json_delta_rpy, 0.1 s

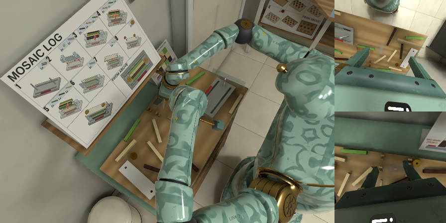R 635 31 115, 42 15 -89, 34 -94 1, 68. L 396 192 272, 0 0 -100, 0 100 0, 110. Base. Camera 248 451 972, 32 -38 -87, -84 -54 -7

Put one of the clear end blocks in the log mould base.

{"right": {"position": {"x": -1.3, "y": -2.7, "z": -4.9}, "rotation": {"roll": -0.1, "pitch": 0.4, "yaw": -0.2}}}
